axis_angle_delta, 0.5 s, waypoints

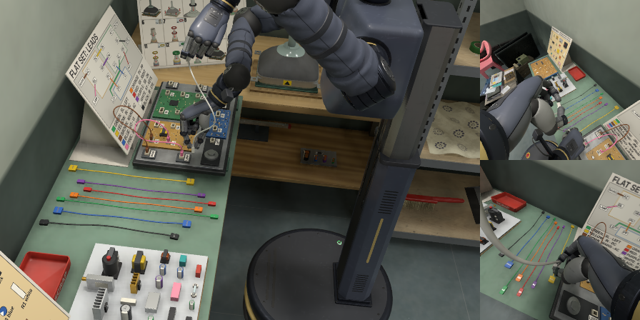R 463 93 919, 0 34 -94, 100 2 1, 0, tips 15 37 124, 16 55 125, 6 44 70, -10 40 62, -21 40 56. L 481 116 1211, 40 -10 -91, -16 -99 3, 4, tips 17 -32 107, 19 -59 108, 7 -44 67, -10 -42 59, -22 -41 54. Base. Camera 308 1279 1899, 1 -76 -65, -99 -8 7

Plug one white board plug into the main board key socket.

right position: 1.1 -12.5 3.2; rotation: -0.52 -0.10 -0.85 0.8; thumb: 0.1 1.0 -0.3; index: 0.2 -1.0 -0.4; middle: 0.0 0.0 -0.5; ring: 0.0 0.0 -0.4; little: 0.0 0.0 -0.3
left position: 1.2 -4.0 -7.6; rotation: -0.21 0.12 -0.97 28.7; gripper: 0.0; thumb: 0.0 -0.5 -0.3; index: 0.1 0.5 -0.2; middle: 0.0 -0.1 -0.2; ring: 0.0 0.0 -0.1; little: 0.1 0.0 -0.2
base: 0.0 0.0 0.0
